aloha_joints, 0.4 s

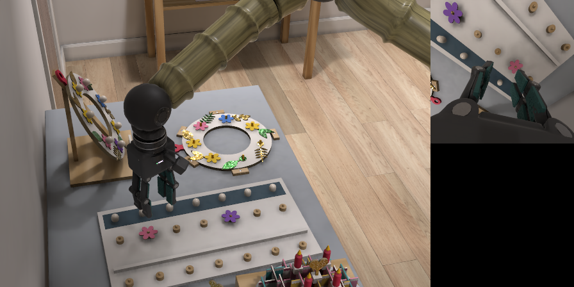R joints 116 24 58 86 116 73 -84, 831 -65 87, 0 -1 -100, 70 71 -1, 47. Torso joints 501. Camera 617 842 961, 8 -78 -62, -99 -11 1
[2.030, 0.416, 1.008, 1.505, 2.027, 1.280, -1.467, 0.42, 0.501]

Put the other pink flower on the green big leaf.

[1.978, 0.362, 1.015, 1.456, 2.007, 1.250, -1.491, 0.42, 0.501]
